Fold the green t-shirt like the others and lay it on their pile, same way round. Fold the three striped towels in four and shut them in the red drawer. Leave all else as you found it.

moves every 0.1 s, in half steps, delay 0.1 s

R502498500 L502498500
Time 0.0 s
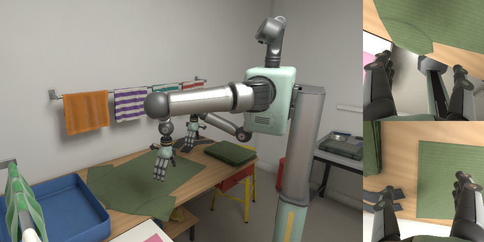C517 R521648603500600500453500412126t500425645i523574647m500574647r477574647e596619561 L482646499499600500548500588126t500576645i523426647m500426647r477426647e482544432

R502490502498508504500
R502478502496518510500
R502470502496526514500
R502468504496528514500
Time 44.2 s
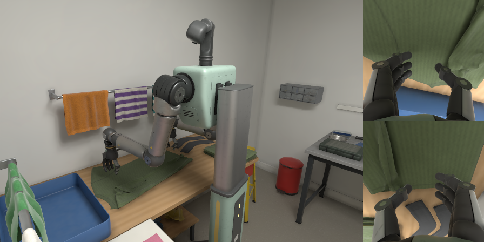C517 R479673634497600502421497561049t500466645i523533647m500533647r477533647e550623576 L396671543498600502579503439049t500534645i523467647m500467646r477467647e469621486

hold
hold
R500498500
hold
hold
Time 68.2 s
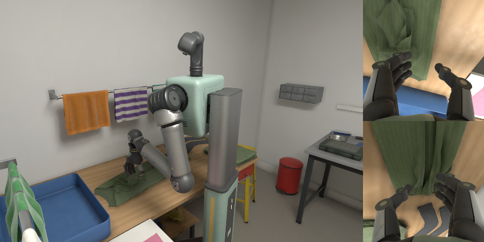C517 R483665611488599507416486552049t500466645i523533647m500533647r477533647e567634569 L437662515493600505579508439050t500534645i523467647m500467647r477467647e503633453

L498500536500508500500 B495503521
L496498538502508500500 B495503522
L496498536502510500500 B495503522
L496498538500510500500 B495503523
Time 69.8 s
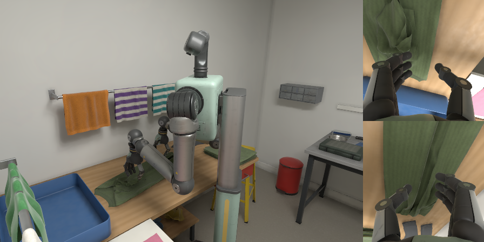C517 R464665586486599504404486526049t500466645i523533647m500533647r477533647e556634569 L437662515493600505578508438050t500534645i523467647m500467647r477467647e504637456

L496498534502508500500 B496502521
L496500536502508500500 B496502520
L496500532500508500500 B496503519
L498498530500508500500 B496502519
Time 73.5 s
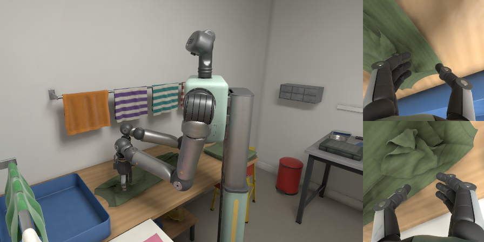C517 R410666549487599498407487466054t500463645i523535647m500535646r477535647e504634559 L425671503498600504508504400052t500535645i523466647m500466647r477466647e503634459

R455508457502488496500 L486510484498532500500e486498492
R457512455502488494500 L488510484498532500500t500501500i500499500m500499500e488498498
R461516456502488494500 L488508484498530500500
R463518458502490494500 L488508484498528500500
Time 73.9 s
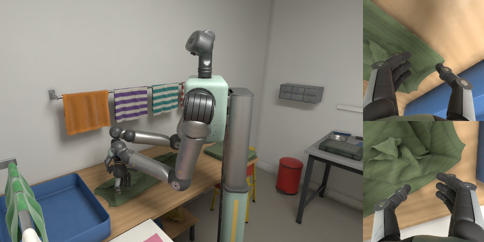C517 R400668540491600498410491456054t500463645i523535647m500535646r477535647e493629555 L421673500500600502483502401052t500536645i523466647m500466647r477465647e501634458

R467520460502490494500 L490508486498526500500
R469520460502490496500 L490506488498524500500
R474518464502492496500 L490506490498522500500
R478516466502492496500 L492506490500520500500t500501500i500499500r500499500
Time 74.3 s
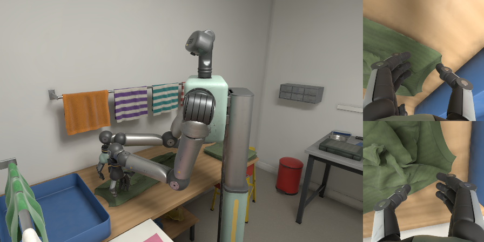C517 R392673531497600499414497449054t500463645i523535647m500535646r477535647e482624550 L418675496500600501464501407053t500536645i523465647m500465647r477465647e499633459

R480516470500492496500 L494504490500518500500
R484512474500494498500 L496504492498516500500
R492506486
hold
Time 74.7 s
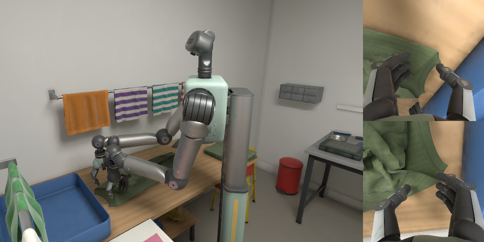C517 R387677524500600500417500445054t500463645i523535647m500535646r477535647e475618546 L416677495500600500451500413054t500537645i523465647m500465647r477465647e497633459

R504498500 L502498500
R504498500500500500500
hold
hold
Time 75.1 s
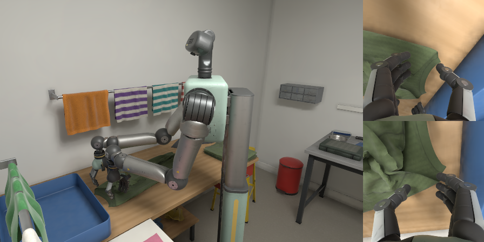C517 R387677524500600500417500444054t500463645i523535647m500535646r477535647e475618546 L416677494500600500450500413054t500537645i523465647m500465647r477465647e497633459

hold
hold
Le498500490
hold
R500502498 L500502498502502500500
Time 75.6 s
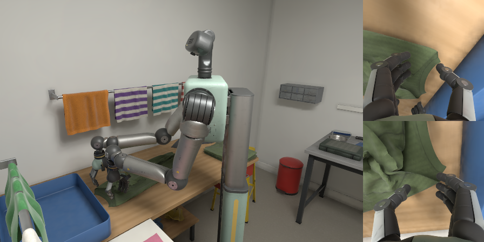C517 R387677524500600500417500444054t500463645i523535647m500535646r477535647e475617546 L416677494500600500450500413054t500537645i523465647m500465647r477465647e497633458

R496508496 L498506498e496500496
R492512494 L496512500504500498500e494500498
R492516492500500498500 L494516500506500498500
R492518492 L494518498506500498500
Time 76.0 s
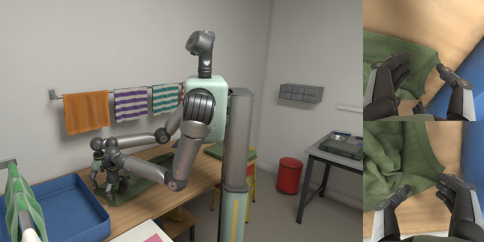C517 R385679523500600500417500444054t500463645i523535647m500535646r477535647e473616545 L415679494501600502450502414054t500537645i523465647m500465647r477465647e497633457

R496522494502500500500 L496522498506500498500
R498522498 L498524498504500498500
R502522498 L502524500502500498500
R502520500500500500500 L502520500
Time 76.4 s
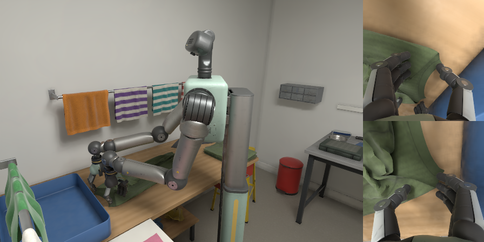C517 R384684522501600501417502444054t500463645i523535647m500535646r477535647e470613544 L414684494504600506450507414054t500537645i523465647m500465647r477465647e497633459

R502516500 L502518500502500500500
R502508500 L500512500
hold
hold
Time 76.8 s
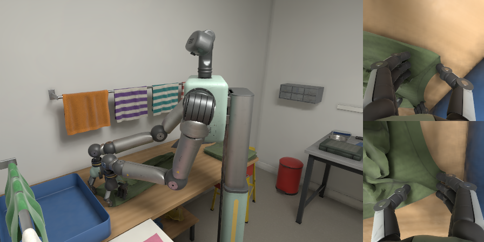C517 R384687521501600501417502444055t500463645i523535646m500535646r477535647e469612544 L414687494504600507450508414054t500537645i523465647m500465647r477465647e497633459

R504502502t500501500i500499500m500499500r500499500 L502506502t500499500i500501500m500501500r500501500
R506502504t500504499i500498500m500498500r500498500 L504506504t500497500i500502500m500502500r500502500
R508504504t500514497i500493499m500493499r500493499 Lt500487498i500507499m500507499r500507499
R508502504t500524494i500487498m500488498r500487498 L506504504t500476494i500512498m500512498r500512498
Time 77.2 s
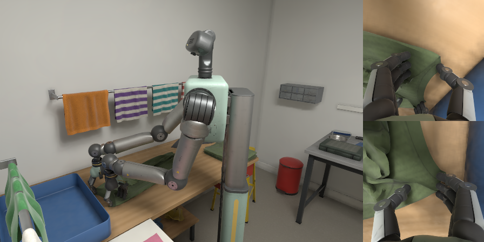C517 R384687522501600501417501444053t500463645i523535646m500534646r477534647e470612544 L414687494503600506450507414053t500537645i523465647m500466647r477465647e497633458

R508502506500500500500t500530490i500483497m500484497r500483496 L506504504t500469490i500517496m500516496r500516496
R508502506t500526491i500484497m500484497r500484496 L504502504t500474491i500516497m500516497r500516497
R508500504500500502500t500515495i500488498m500488498r500489498 L504500504t500485495i500513498m500512498r500512498
R508498502t500505500i500494500r500494500 Lt500497501i500507500m500506500r500506500
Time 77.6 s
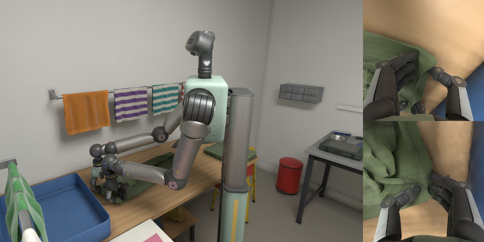C517 R385688523501600501417501444013t500489638i523520644m500520644r477518644e471614544 L415688495504600507450508414013t500510638i523480644m500480644r477480644e497633459

R506498504t500496503i500499501m500499501r500500501 L504498502t500505505i500502501m500502501r500502501
R506498504t500489506i500504502m500503502r500504502 L504498504t500506505r500500501
R506500504498500500500t500484507i500507503m500506503r500507503 L504500504t500508505i500498502m500498502r500499502
R506500504t500487506i500504502m500503502r500504502 L504500504t500509504i500497502m500497502r500497502
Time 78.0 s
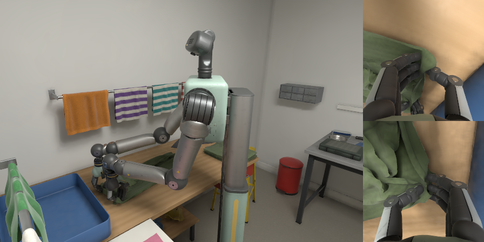C517 R386688523500600501417501444008t500490639i523516644m500516644r477515644e473616545 L415688496504600507450508414006t500509640i523486644m500486644r477485644e497633459

R506498504t500490505i500504503m500503502r500502502 L506500504t500510504i500495502m500495502r500496502
R508500504t500496503i500501502m500500501 L506502504t500506503i500498502m500498502r500498502
R508502504500500502500t500498501i500501500 L504502504t500502501i500499501m500498501r500498501
R508504504t500508497i500495498m500494498r500495498 L504502506t500496499i500502500m500501500r500501500
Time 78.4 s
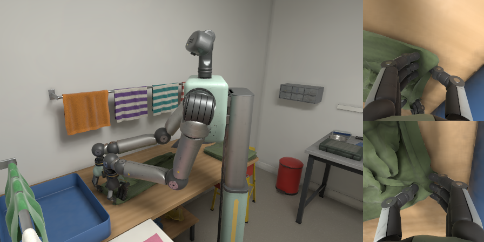C517 R387687524500600500417500444022t500480645i523520647m500520647r477520647e474617545 L416688496504600507450508414016t500517644i523483646m500483646r477483646e497633459

R508504504t500517493i500489497m500489497r500490497 Lt500489496i500506498m500505498r500505498
R508502504t500524488i500486495m500485495r500486495 L504502506t500482492i500509497m500509497r500509497
Rt500522489i500487496m500487496r500487496 L504502506t500477489i500512496m500513496r500512496
R506500502t500517491i500490496m500489495r500490496 L504500504t500481490i500511496m500511496r500511496
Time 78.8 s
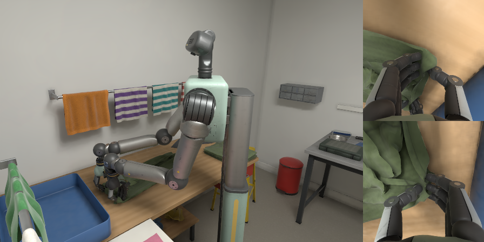C517 R388688524499600500417499444002t500492640i523512644m500512645r477512644e476618546 L416688497504600507450508414004t500509641i523488645m500487645r477486645e497633459

R506500504i500493498m500487495r500493498 L504500502i500509497m500512496r500509497
R506500504498500502500t500514493i500494498m500485495r500494498 L506500502t500485492m500513496r500509498
R508500504r500494498 L504500504
Rr500494498 L504500504t500484491i500504499m500514495r500508497
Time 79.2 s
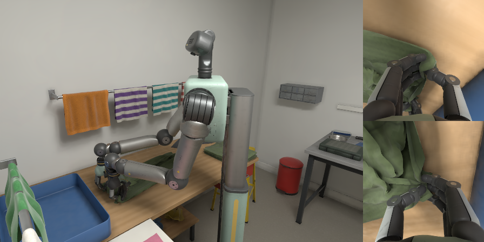C517 R389688525498600499417498444000t500497638i523505642m500514646r477506643e477620547 L416688498504600507450508414000t500504640i523497642m500487645r477492643e498633459

R504500504t500514493i500495499m500483494r500494498 Li500504499m500515495r500508497
Rr500493498 Lt500483490
Rt500514492i500495498m500482493 Lr500508497
Rt500515491i500494498m500481493r500493497
Rr500493497 Li500504498m500516494r500509496
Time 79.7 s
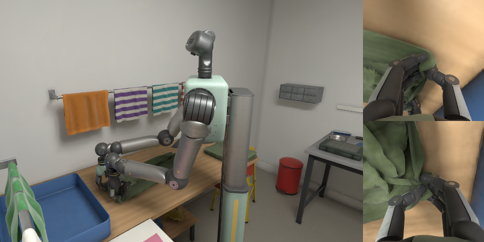C517 R389688525498600499417498444000t500498639i523503643m500515647r477504644e478620547 L417688499504600507450508414000t500504641i523499642m500487646r477493644e498633459

R502500502 L502500502
R506492506500500502500r500493497 L506492504t500482489
R508484512m500480493r500493497 L510482508502500502500i500503499
R512474516500500504500t500515491i500495497r500493497 L514472512502500506500
R514466516500500506500t500515491 L516466514500500508500m500517494
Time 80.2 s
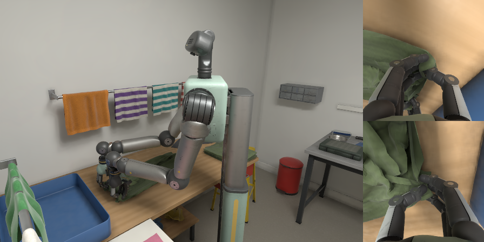C517 R390686527497600499417497444000t500499639i523501643m500515648r477503643e480622548 L418685500503600508450508414000t500503640i523501641m500486646r477494644e499633460

R514462516498500508500i500495498 L518464516500498506500
R514462518498500508500m500479491r500494497 L518464516500498506500
R514464520500500506500t500515491 L516464516500500506500r500509496
R512466518500500506500 L516468514500500506500i500502499m500518493
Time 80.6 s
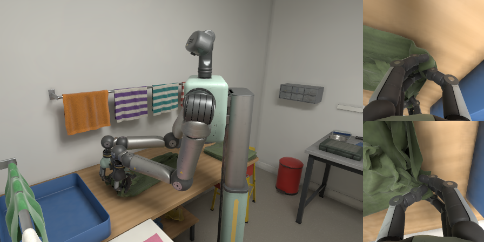C517 R393678530491600498417492444000t500500639i523500642m500515648r477501643e486626550 L421678503498600508450506414000t500503640i523502641m500486646r477494644e503634459

R510470514 L514472512500500506500
R510478512498500504500m500478491r500494497 L512478508500500504500
R506486506i500495498 L508486504i500501500
hold
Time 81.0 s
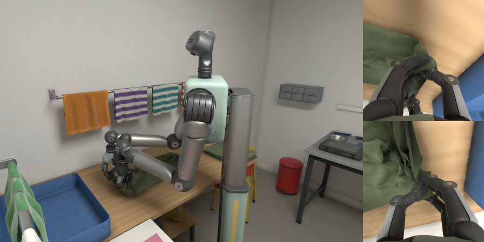C517 R395672533488599497418488444000t500500639i523500643m500516648r477501643e490628552 L424672506494599508450504414000t500503640i523503641m500486646r477494644e505635458

R500498500
Rt500515491
hold
Rr500494497
Ri500495497m500477491
Rt500515490
R506492506 L506492504502500502500
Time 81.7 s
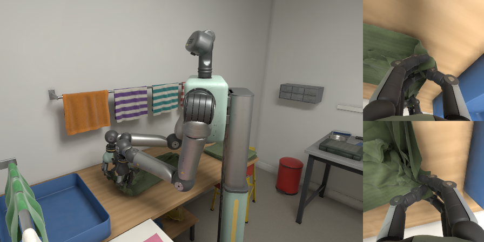C517 R395672533488599497418488444000t500500640i523500643m500516648r477501643e490628552 L424672506494599508450504414000t500503640i523503641m500486646r477494644e505635458

R512480514500500504500t500516490r500494497 L512480512
R518472520500500506500 L518472520504500504500
R520468524498500508500 L522468524504500504500e506502496
R522466528498500508500 L524464528506500504500e506502494
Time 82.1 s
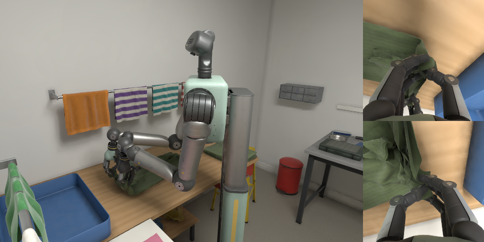C517 R397669536485599497418486444000t500500640i523499643m500516649r477500643e493630553 L426669508492599510449505414000t500503640i523503641m500486646r477494644e506635459

R526464532498500510500 L526462530506500506500e508500502
R528464536498500510500 L530464534506500506500e512500506
R533464540498500510500 L532464538508500504500e510500506
R535464542498500510500 L535464542508500504500e508500506
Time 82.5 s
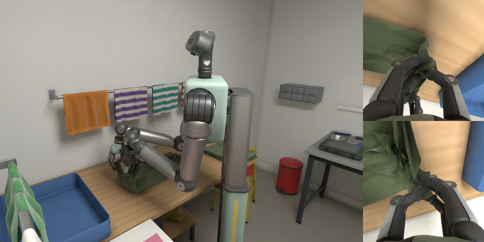C517 R403661543478597495419479445000t500500640i523499643m500516649r477500642e501633555 L432661515489598514449507414000t500503640i523503641m500486646r477494644e508635458

R535466544498500510500 L537466544508500506500e508500504
R535470546498500510500 L539470544508500506500
R539472548498500510500 L541472545506500504500
R539476548498500508500r500494498 L541474547506500504500
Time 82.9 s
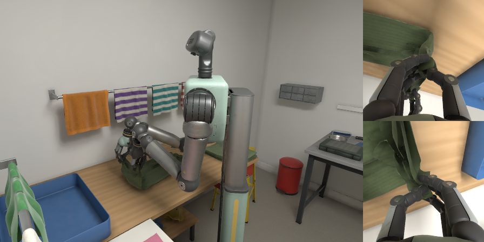C517 R410654552470595494421472445000t500501640i523499642m500516649r477500642e510635553 L439654525485597520449510415000t500503640i523503641m500486646r477494644e510635459

R539478548498500506500 L539476548506500504500
R539480548500500506500 L537480546504500504500
R537482544500500506500m500476490e524502486 L537484546504500504500
R535486544500500506500e522502494 L537486542506500502500
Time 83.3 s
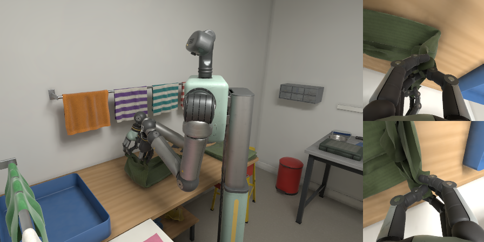C517 R419649563465593492423466445000t500501640i523499642m500516649r477498643e517636548 L448649535482595523448511415000t500503640i523503641m500486646r477494644e508635459

R533488540500500506500e518502500 L534488538
R528490536500500504500e514502504 L528490536504500502500e480496500
R524492530500500504500i500495498e512502506 L524492530e476496496
R516496520e508502508 L516496518502500502500e490498500
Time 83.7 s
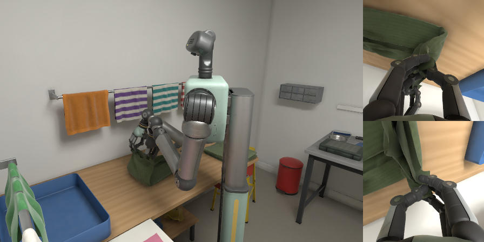C517 R426646572461592492425463446000t500501640i523499642m500516649r477498642e522636546 L455646544480594526448513415000t500503640i523503641m500486646r477495644e505635460

Le500500502
hold
Rt500516490
hold
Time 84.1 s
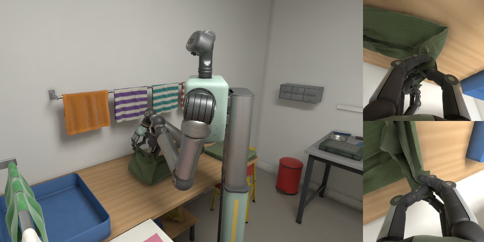C517 R428646575460591492425462446000t500501640i523498643m500516649r477498642e523636547 L457646547479594527448513416000t500503640i523503641m500486646r477495644e504634460

hold
Ri500495497
L504496496
Rm500475490
hold
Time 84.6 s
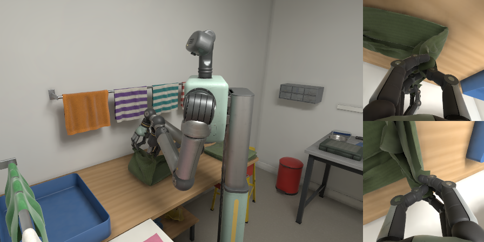C517 R428646574460591492425462446000t500501640i523498642m500516649r477498642e523636547 L457646547479594527448513416000t500503640i523503641m500486646r477495644e504634460

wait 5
R500498494 L500498494 B500499499
R496498488 L496498490500498500500 B499498498
R492498484500498500500 L494500484 B498496495
R488498478 L492498480500496500500 B496494493
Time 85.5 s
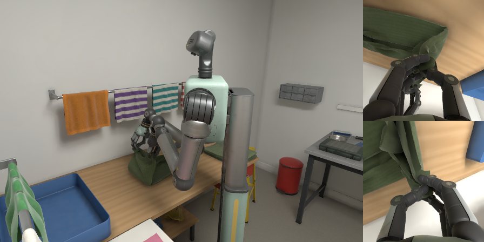C517 R427646574460591492425462446000t500501640i523498642m500516649r477498642e523636548 L456646546480594527448513415000t500503640i523503641m500486646r477495644e504635460

R484498472500496500500 L490498476 B495493491
R482498466500494500500 L486498470500496500500 B495491489
R477498460 L484498464500494500500 B495490488
R473498458500494500500 L479498460500494500500 B494489487
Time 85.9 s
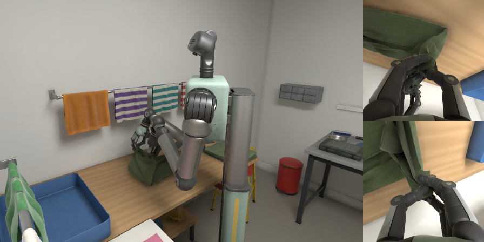C517 R428646574460591492425463446000t500501640i523498642m500516649r477498642e525636553 L457646546480594527448513416000t500503640i523503641m500486646r477495644e507635461

R471498452500492502500 L477498458500494502500 B493488485
R471498448500494502500 L477498456500492502500 B492487484
R469498446500494500500 L475498452500492500500 B492487483
R469498448498494500500 L477500452500494500500 B492487483
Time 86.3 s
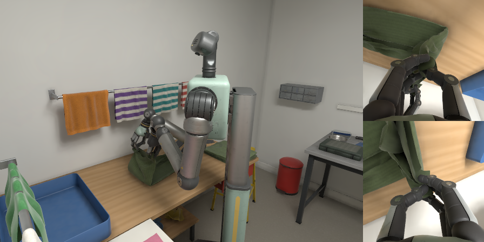C517 R427646574460591492425462446000t500501640i523498642m500516649r477498642e528636560 L456646546479594527449513415000t500503640i523503641m500486646r477495644e510636464

R469498446498494500500 L475498452500494500500 B492486483
R467498446500492502500 L475498452500492500500 B492486483
R469498450500492502500 L477498454500492502500 B492487484
R471498450500494500500 L477498456498494502500 B493488484
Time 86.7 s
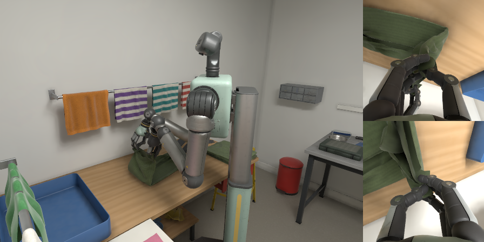C517 R427646574460591492425462446000t500501640i523498642m500516649r477498642e529635567 L457646546480594528448514415000t500503640i523503641m500486646r477495644e516637468

R475498452500494500500 L479498460498494500500 B494489486
R475498458500494502500 L480500462500494500500 B494490487
R478498462 L482500466500496500500 B494490488
R482496468500496500500 L488498472500496500500 B495492490
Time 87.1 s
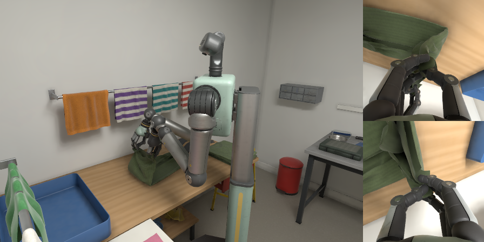C517 R427646574460591492425462446000t500501640i523498642m500516649r477498642e531634572 L457646546480594527448513415000t500503640i523503641m500486646r477495644e519637471

R488498476 L492498478 B496493492
R490500482500498500500 L492498482500496502500 B497495494
R492498488 L494498488 B498497496
Rr500496498
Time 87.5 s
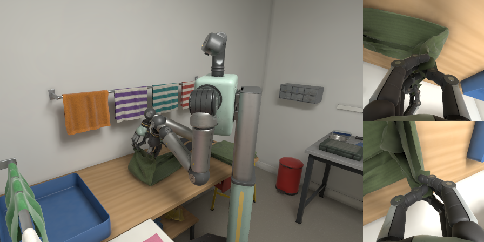C517 R428646575460591492425462446000t500501640i523498642m500516649r477498642e532633576 L457646547479594527448513415000t500503640i523503641m500486646r477495644e522637473

hold
hold
hold
hold
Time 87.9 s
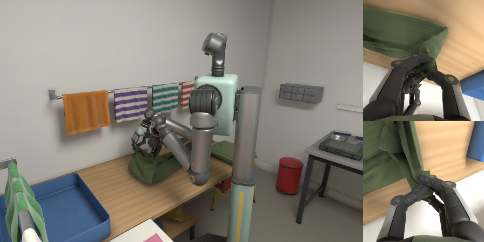C517 R428646574460591492424462446000t500501640i523498642m500516649r477497642e532633576 L457646546479594527448513415000t500503640i523503641m500486646r477495644e522637473

hold
R510502512498500498500 L512502512500500496500
R518504526 L522504524500500494500
R524506538498498498500 L528506536502502492500
R529506544496498496500e508502494 L535508542502502490500
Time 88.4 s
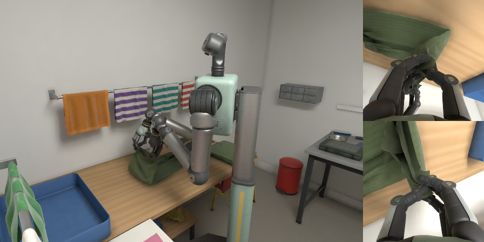C517 R430647577461592491424463447000t500501640i523498642m500516649r477497642e533633574 L459647549482594527449514415000t500503640i523503641m500486646r477495644e522637475

R533510548496498494500e506502504 L539510546502502488500
R531510550496498494500r500496498e506502504 L539508546502502486500
R531508548496498494500e504500502 L539508546502502486500
R529508544496498496500e502502506 L537508542502500488500e500496524
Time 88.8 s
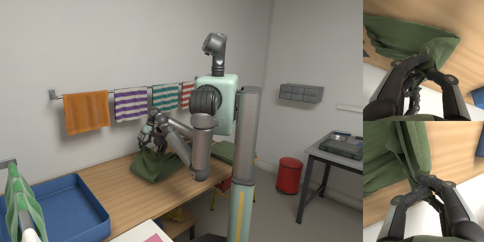C517 R436649587465593487424463447000t500501640i523498642m500516649r477497642e535634573 L467649559491595529449520417000t500503640i523503641m500486646r477495644e524636482

R524506538496498496500 L530508534502500490500e492498514
R520504530 L524506526500502492500e490498512
R512502516500500498500 L514502514e494498508
Le498500502
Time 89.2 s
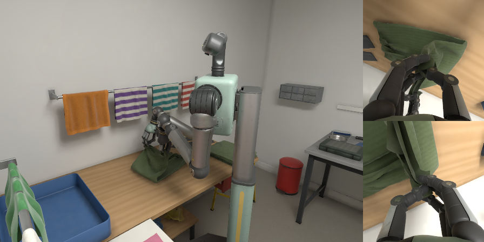C517 R442651596467593483423464447000t500501640i523498642m500516649r477496642e536634573 L474651567498596529450524417000t500503640i523503641m500486646r477495644e523636485

R500498500
Rt500516490
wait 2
R496498494 L500498492500498500500 B500499499
R490496484500498500500i500494497 L496498484 B499497495
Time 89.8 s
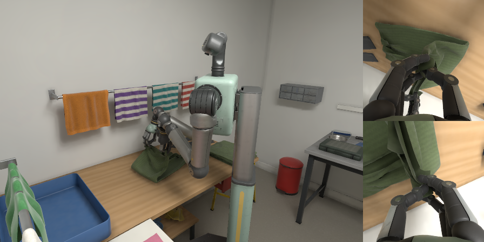C517 R443651596468593484423464447000t500502640i523498642m500516649r477496642e536634573 L474651568499596529449524417000t500503640i523503641m500486646r477495644e523636486

R486496480m500474489 L492500480500496500500 B498495493
R490498484500498500500 L494500486 B498495494
R496498492r500496498 L498498492
Rt500516489
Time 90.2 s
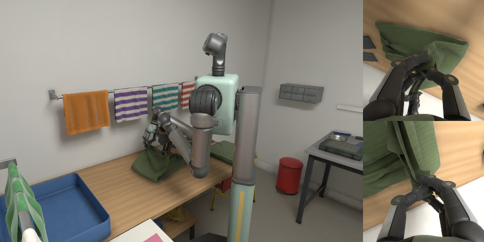C517 R443651597468593483423465447000t500502640i523498642m500516649r477496642e537634575 L474651568499596529450525417000t500503640i523503641m500486646r477495644e524636487

hold
hold
hold
hold
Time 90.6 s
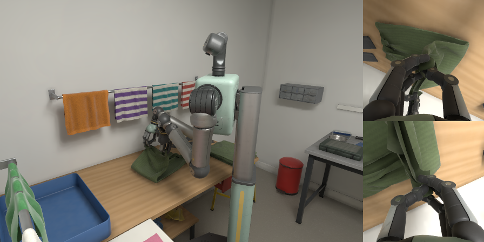C517 R442651596469593483423465447000t500502640i523498642m500516649r477495641e536634575 L474651568499596529450525417000t500503640i523503641m500486646r477495644e524636487

R502498500 L502498500
hold
hold
R506504508512502496500 L508506504
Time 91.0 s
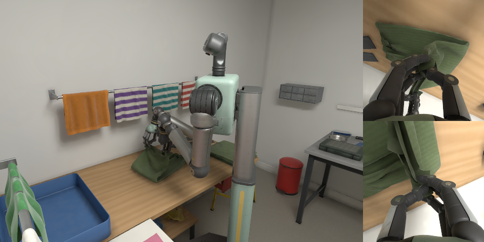C517 R443651596468593483423464447000t500502640i523498642m500516649r477495641e537634575 L474651568499596529450525417000t500503640i523503641m500486646r477495644e524636487

R514512518522502492500 L516514514498500500500
R518516522528502490500 L518518520496500500500
R516516522528504492500 L518518520
R516516522528504492500 L518518518498500500500
